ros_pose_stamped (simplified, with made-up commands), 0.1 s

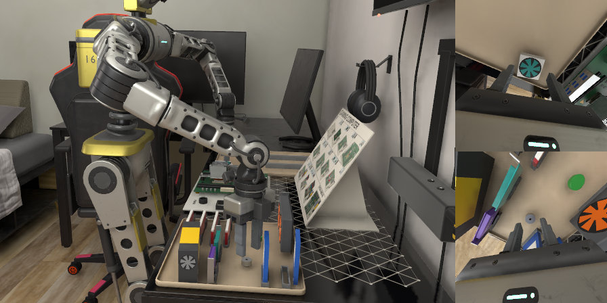R 388 -445 810, 1 0 -100, 65 76 0, 37. L 280 291 814, 0 -1 -100, 24 -97 1, 67. Base. Camera 392 -1267 1228, -6 97 -25, 100 7 2
right_pose: {position: {x: 0.3877, y: -0.4447, z: 0.8102}, orientation: {x: 0.348, y: 0.938, z: 0.001, w: 0.003}}
right_gripper: {position: 0.0366}
left_pose: {position: {x: 0.2800, y: 0.2906, z: 0.8139}, orientation: {x: 0.993, y: 0.122, z: 0.001, w: 0.003}}
left_gripper: {position: 0.0674}
base: {forward: 0.0000, left: 0.0000, turn_left: 0.000}

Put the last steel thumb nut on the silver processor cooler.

right_pose: {position: {x: 0.3857, y: -0.4440, z: 0.8012}, orientation: {x: 0.347, y: 0.938, z: -0.001, w: -0.001}}
left_pose: {position: {x: 0.2798, y: 0.2907, z: 0.8139}, orientation: {x: 0.993, y: 0.122, z: 0.001, w: 0.003}}
base: {forward: 0.0001, left: -0.0001, turn_left: 0.000}
